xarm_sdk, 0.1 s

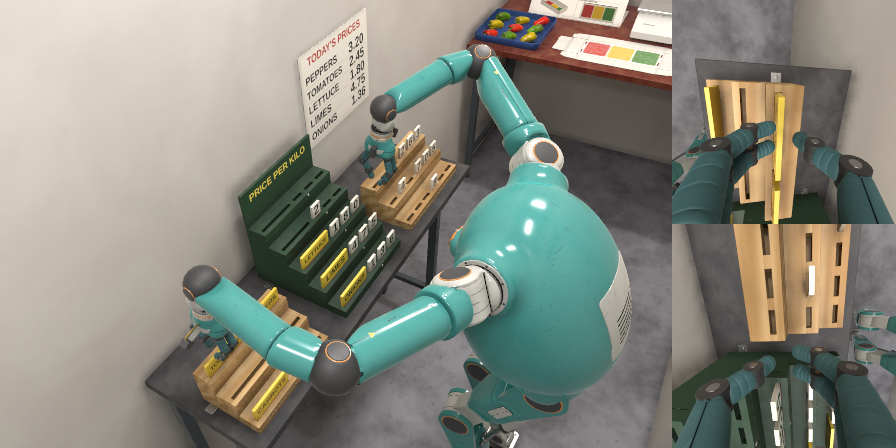R 485 -154 176, 11 0 -99, -99 1 -11, 18, tips 0 -18 145, 12 17 147, -12 17 146. L 513 526 176, 16 0 -99, 99 -1 16, 18, tips 0 18 145, 12 -17 147, -12 -17 146. Base. Camera -150 945 1191, 43 -59 -68, -85 -53 -7
right.set_servo_cartesian([484.9, -154.2, 175.7, -173.5, -0.2, -90.7])
right.set_gripper_position(119)
right.move_thumb(0.0, -17.8, 145.4)
right.move_index(11.5, 16.8, 146.8)
right.move_middle(-11.5, 16.9, 146.3)
left.set_servo_cartesian([512.5, 525.7, 175.9, 171.0, 0.1, 89.7])
left.set_gripper_position(120)
left.move_thumb(0.0, 17.9, 145.2)
left.move_index(11.5, -16.9, 146.8)
left.move_middle(-11.5, -17.1, 146.3)
base.move(0.0, 0.0, 0.0)

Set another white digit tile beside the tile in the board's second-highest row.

right.set_servo_cartesian([466.9, -198.6, 158.7, -172.3, -0.1, -90.2])
right.move_thumb(0.0, -17.4, 145.5)
right.move_index(11.5, 17.4, 147.3)
right.move_middle(-11.5, 17.1, 146.2)
left.set_servo_cartesian([512.6, 525.9, 175.8, 171.1, 0.0, 89.7])
left.set_gripper_position(119)
left.move_thumb(0.0, 17.3, 145.5)
left.move_index(11.5, -16.2, 146.6)
left.move_middle(-11.5, -17.2, 146.3)
